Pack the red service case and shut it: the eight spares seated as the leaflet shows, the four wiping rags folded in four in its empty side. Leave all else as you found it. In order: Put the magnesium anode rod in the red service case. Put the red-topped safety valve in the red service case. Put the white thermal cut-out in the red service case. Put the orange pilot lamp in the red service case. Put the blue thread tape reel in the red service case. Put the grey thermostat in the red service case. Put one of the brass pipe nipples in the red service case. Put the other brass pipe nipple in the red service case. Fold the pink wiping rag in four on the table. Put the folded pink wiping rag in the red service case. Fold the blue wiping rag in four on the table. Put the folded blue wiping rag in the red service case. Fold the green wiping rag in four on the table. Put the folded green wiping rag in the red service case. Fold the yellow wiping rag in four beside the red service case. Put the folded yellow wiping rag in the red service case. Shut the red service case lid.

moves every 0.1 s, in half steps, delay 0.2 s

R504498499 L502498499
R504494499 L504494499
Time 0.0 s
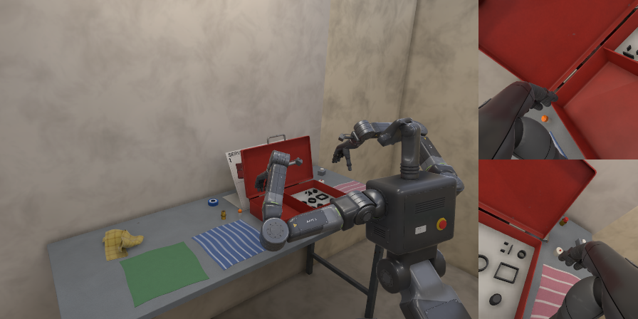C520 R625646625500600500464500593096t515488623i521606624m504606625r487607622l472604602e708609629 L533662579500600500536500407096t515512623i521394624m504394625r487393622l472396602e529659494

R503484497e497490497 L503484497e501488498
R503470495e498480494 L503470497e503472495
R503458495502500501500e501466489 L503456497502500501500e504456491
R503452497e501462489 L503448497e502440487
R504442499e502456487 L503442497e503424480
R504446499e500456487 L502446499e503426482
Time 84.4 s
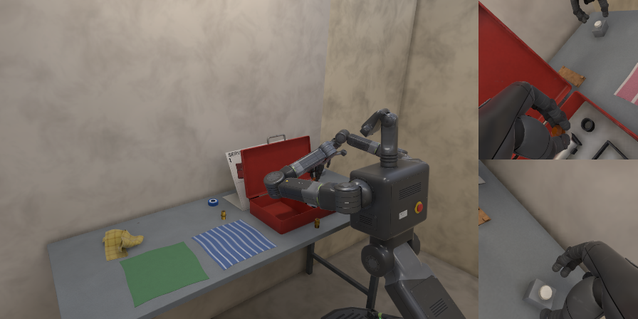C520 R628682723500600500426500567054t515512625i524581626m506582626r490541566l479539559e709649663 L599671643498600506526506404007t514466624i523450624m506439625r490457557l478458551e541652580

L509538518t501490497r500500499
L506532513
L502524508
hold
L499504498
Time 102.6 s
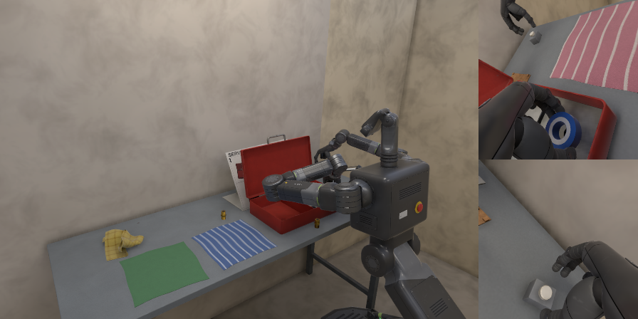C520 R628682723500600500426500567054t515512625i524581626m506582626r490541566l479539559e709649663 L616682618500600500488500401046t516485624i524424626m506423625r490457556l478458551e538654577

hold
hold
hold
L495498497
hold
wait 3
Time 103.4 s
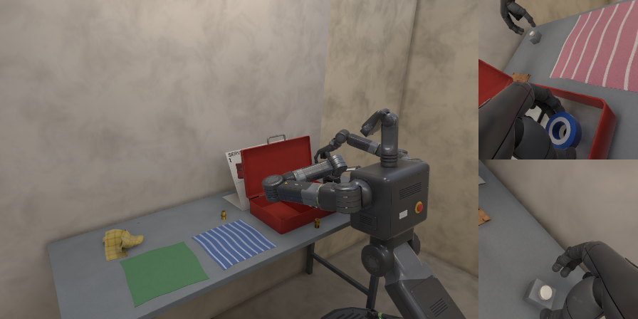C520 R628682723500600500426500567054t515512625i524581626m506582626r490541566l479539559e709649663 L616682618500600500488500401046t516485624i524424626m506423625r490457556l478458551e538654576

L499500498
L499504498501500502500
L499506498501502502500
L499508498
L499508498t500485498
L499508496
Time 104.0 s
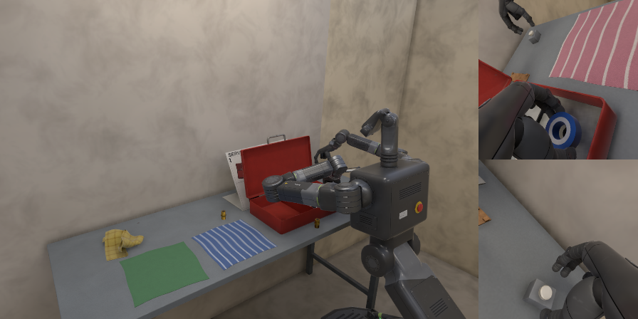C520 R628682723500600500426500567054t515512625i524581626m506582626r490541566l479539559e709649663 L616683618499600500487500401046t516485624i524424626m506423625r490457556l478458551e538655576

L499508496
L499508498
L499508498
L499508498
L499510496
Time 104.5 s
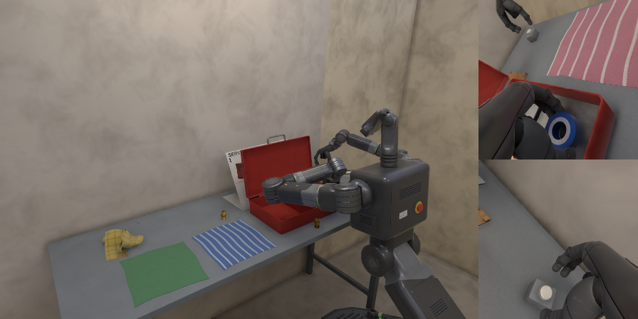C520 R628682723500600500426500567054t515512625i524581626m506582626r490541566l479539559e709649663 L616686618499600500487500401046t515485624i524424626m506423625r490457556l478458551e538656576

L501508498502500501500
L501508498
L501508498
L499510496
L499508496
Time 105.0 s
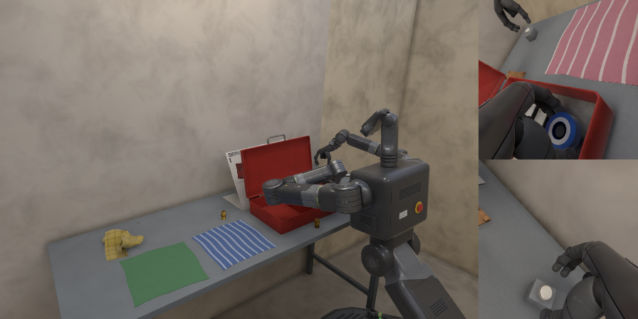C520 R628682723500600500426500567054t515512625i524581626m506582626r490541566l479539559e709649663 L616688618499600501487501401046t515485624i524424626m506423625r490457556l478458551e538658575

L499506496
L499502498
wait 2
Lt500492499i500504499m500504499
Lt500499500i500499500m500501500
Lt500501500m500499500
Lt500501500i500498500m500498500
Lt500502500i500498500m500498500
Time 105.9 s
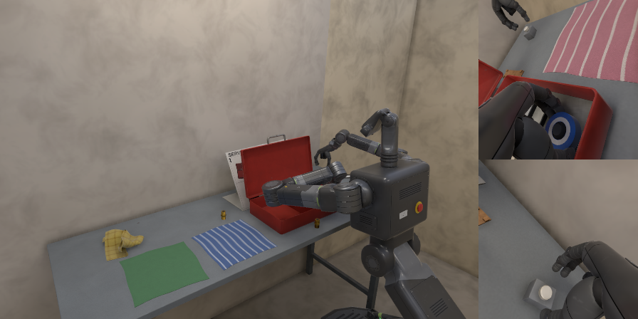C520 R628682723500600500426500567054t515512625i524581626m506582626r490541566l479539559e709649663 L616690618499600501487501401048t515486624i524424625m506423625r490457556l478458551e538659575

Lt500502500i500497500m500497500
Lt500504500i500495500m500496500r500500503l500502502
Lt500502500r500501503l501502503
Lr500502507l501502506
Lr500501504
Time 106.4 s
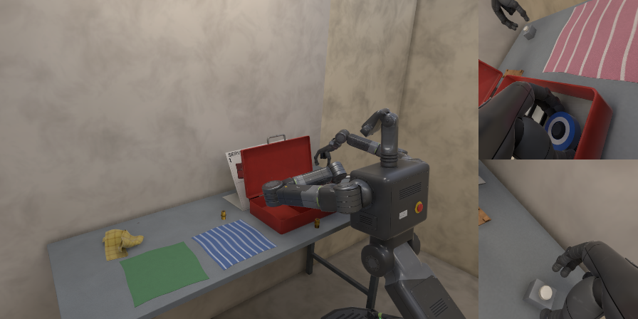C520 R628682723500600500426500567054t515512625i524581626m506582626r490541566l479539559e709649663 L616690618499600501487501401053t515488624i524420625m506419626r490457556l478458551e538660575

Lr500501503l500501503
Lr500500502l500500502
Lr500500502l500500502
Lr500500502
Lr500500502
L499496498
L499476496
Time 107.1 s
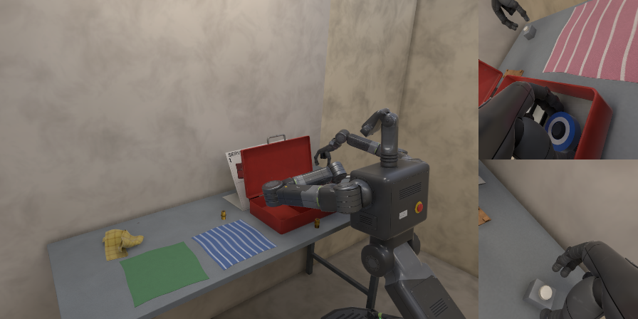C520 R628682723500600500426500567054t515512625i524581626m506582626r490541566l479539559e709649663 L616690618499600501487501401058t515490624i524417625m506417626r490459564l478461559e538659575

L499454496
L494430493
L485420490e490446503
L466424483
L445438474
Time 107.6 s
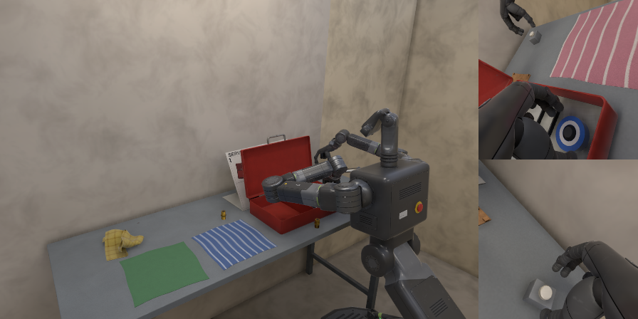C520 R628682723500600500426500567054t515512625i524581626m506582626r490541566l479539559e709649663 L615683618499600501487501401058t515490624i524417625m506417626r490459565l478461559e538655576

L430452466
L420462461
L415476460500498500500
L411486459498496499500
L411494459498496499500
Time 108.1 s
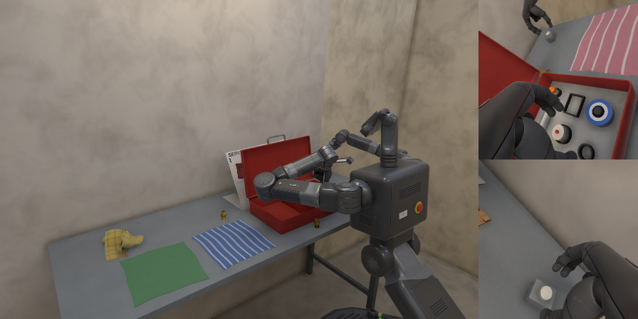C520 R628682723500600500426500567054t515512625i524581626m506582626r490541566l479539559e709649663 L600668611499600501487501401058t515490624i524417625m506417626r490459565l478461559e528647565

L411496459500496500500
L411498459500496500500
L413496459500496500500
L411496459498496501500
L411496459498496501500
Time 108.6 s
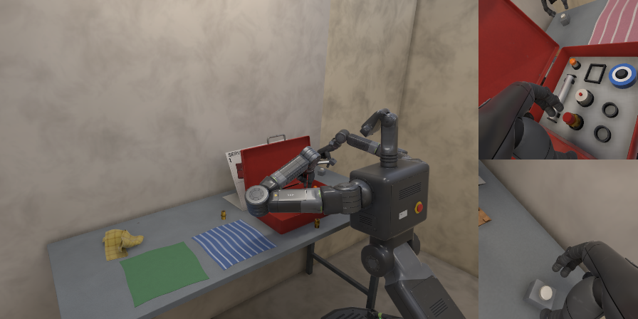C520 R628682723500600500426500567054t515512625i524581626m506582626r490541566l479539559e709649663 L580667602499600501490501401058t515490624i524417625m506417626r490459565l478461559e518649536

L409498460500496500500
L409498460500496500500
L410496457500496500500
L413496459499496498500
R500502500 L412496463500494500500
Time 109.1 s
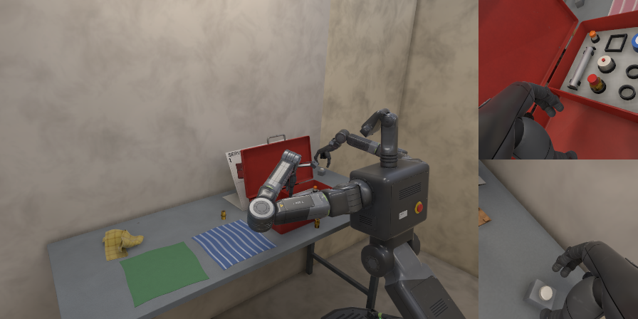C520 R628682723500600500426500567054t515512625i524581626m506582626r490541566l479539559e709649663 L555666592500600500494500400058t515490624i524417625m506417626r490459565l478461559e518647505

R500506500 L409498466
R500510500500498500500 L410500476498496501500
R502510499 L409504487500494500500
R502512499 L408506500500494500500
R501512498 L406508505500494500500
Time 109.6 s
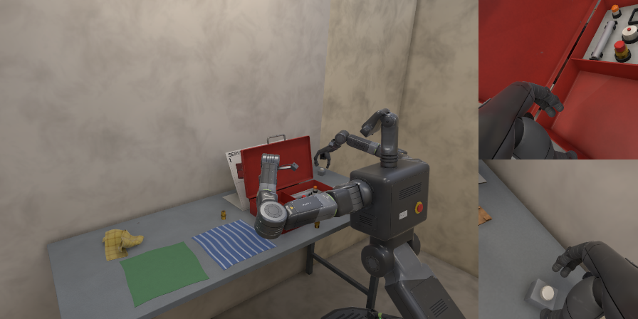C520 R628684723500600500425500567054t515512625i524581626m506582626r490541566l479539559e708650663 L533666584500600500497500400058t515490624i524417625m506417626r490459565l478461559e525640486

R499512498502498499500 L406508507500494500500
R500512500 L406508507501494502500
R502512499500498500500 L406508507501494502500
R502514499 L407508508501494502500e486510531
R502514499500498500500 L407508508501494502500
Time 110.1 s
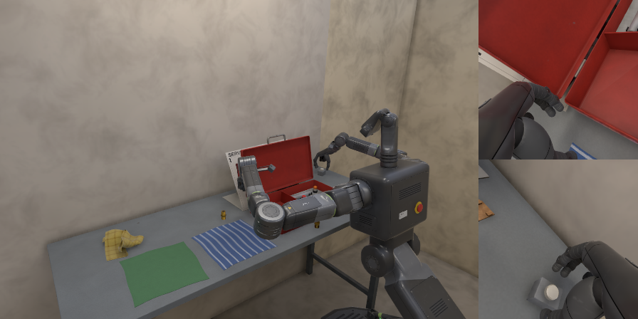C520 R627687723500600500425500566054t515512625i524581626m506582626r490541566l479539559e708651663 L509669585501600500503500400058t515490624i524417625m506417626r490459565l478461559e524642488

R501512498 L411512509499494502500
R501512498 L420528513
R502512499 L433540520
R502510499500498500500 L451542518
R502506499 L469534515
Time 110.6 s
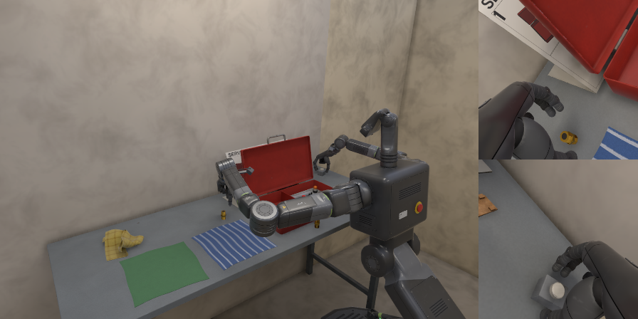C520 R627691723500600500424500565054t515512625i524581626m506582626r490541566l479539559e709653662 L489672588501600499507499400058t515490624i524417625m506417626r490459565l478461559e521646497

L486518508
hold
R502498499
hold
hold
